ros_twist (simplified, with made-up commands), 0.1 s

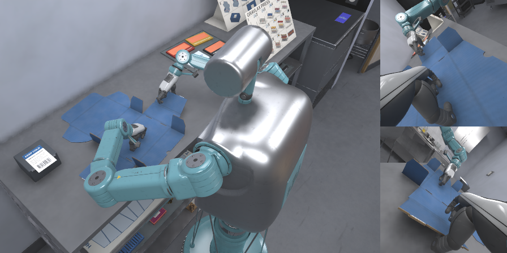R 509 -216 31, 3 15 -99, 18 97 15, 28, tips 16 17 107, 16 77 108, 6 43 74. L 472 39 -2, 1 0 -100, -16 99 0, 27, tips 16 -18 106, 16 -75 107, 6 -44 74. Base. Camera -160 666 1040, 35 -58 -73, -85 -53 2

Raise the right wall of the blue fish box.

right_twist: {linear: {x: 0.006, y: 0.123, z: 0.184}, angular: {x: -0.15, y: 0.02, z: 0.00}}
right_gripper: {position: 0.028}
right_thumb: {thumb_x: 0.000, thumb_y: 0.000, thumb_z: 0.000}
right_index: {index_x: 0.000, index_y: 0.000, index_z: 0.000}
right_middle: {middle_x: 0.000, middle_y: 0.000, middle_z: 0.000}
left_twist: {linear: {x: 0.000, y: 0.000, z: 0.000}, angular: {x: 0.00, y: 0.00, z: 0.00}}
left_gripper: {position: 0.032}
left_thumb: {thumb_x: 0.000, thumb_y: 0.000, thumb_z: 0.000}
left_index: {index_x: 0.000, index_y: 0.000, index_z: 0.000}
left_middle: {middle_x: 0.000, middle_y: 0.000, middle_z: 0.000}
cmd_vel: {linear: {x: 0.000, y: 0.000}, angular: {z: 0.00}}
